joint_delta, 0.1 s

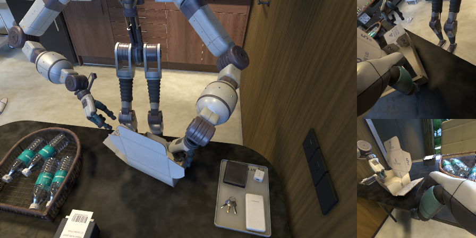R joints 15 53 -50 124 2 -27 92, 432 -50 63, 4 72 -70, 100 0 7, 29, tips 21 24 154, 22 93 155, 9 54 92. L joints 46 42 -39 83 75 -88 -89, 627 322 34, 9 22 -97, 34 91 23, 0, tips 20 -45 154, 25 -68 150, 9 -56 73. Torso joints 538. Base. Camera 1261 335 910, -72 -5 -70, -7 100 0

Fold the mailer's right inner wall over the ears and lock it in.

R526469481498482450464500t500499500i499500500m500500500 L500493495483499502492501t505462483i503516493m500500506 T499
